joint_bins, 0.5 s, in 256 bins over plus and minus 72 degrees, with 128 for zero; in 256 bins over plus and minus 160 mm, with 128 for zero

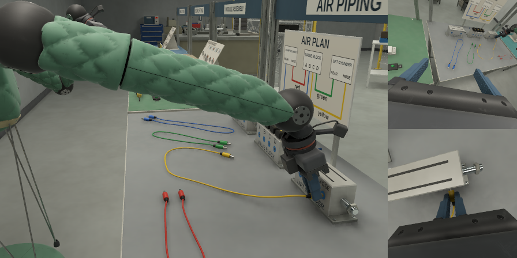R joints -41 98 20 70 -78 51 4, 677 -983 55, 33 -13 -93, -36 -93 0, 12. L joints 46 35 -27 143 -119 86 34, 577 61 320, 53 -66 -53, -72 -69 13, 110. Torso joints 655. Camera 103 -1423 434, 48 81 -32, 86 -51 0

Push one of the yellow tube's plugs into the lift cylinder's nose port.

124 130 131 126 131 128 127 0 128 128 128 128 128 128 128 255 127
